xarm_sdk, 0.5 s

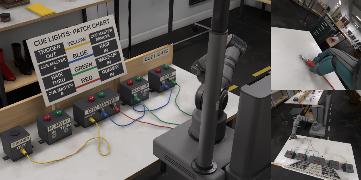R 289 -352 13, 4 -2 -100, -93 -38 -3, 7, tips 13 30 104, 18 51 106, 4 49 105. Base. Camera -754 1071 1120, 65 -56 -51, -65 -76 0
arm.set_servo_cartesian([288.5, -351.7, 12.9, -178.4, -2.1, -68.0])
arm.set_gripper_position(78)
arm.move_thumb(12.5, 30.3, 104.4)
arm.move_index(17.8, 51.0, 106.2)
arm.move_middle(3.8, 49.5, 105.1)
base.move(0.0, 0.0, 0.0)

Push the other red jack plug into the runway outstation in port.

arm.set_servo_cartesian([290.5, -350.5, 35.5, -178.1, -1.9, -68.0])
arm.set_gripper_position(0)
arm.move_thumb(14.5, 45.7, 98.8)
arm.move_index(17.0, 38.1, 101.1)
arm.move_middle(4.1, 45.2, 103.4)
base.move(0.2, 0.0, 0.0)
